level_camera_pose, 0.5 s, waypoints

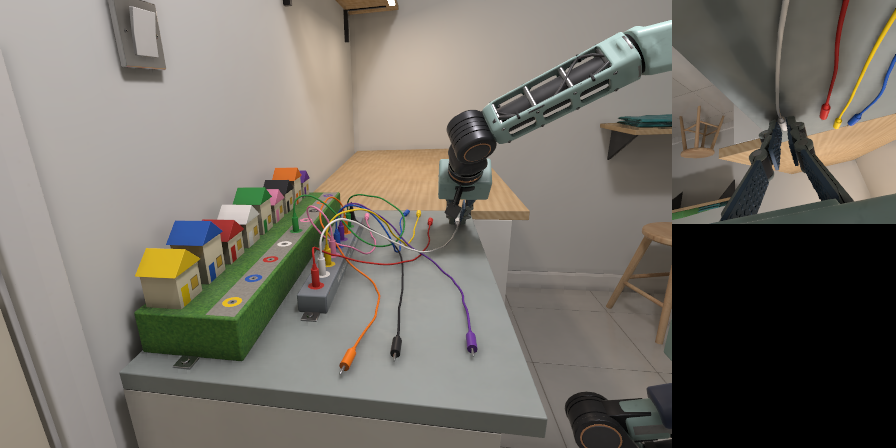R 264 279 866, 15 71 69, -97 -1 22, 10. Base. Camera 303, -2 31 95, 100 5 0
R566570466515571569403499522010 B500500500

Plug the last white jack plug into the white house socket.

R553552456489587548408473527000
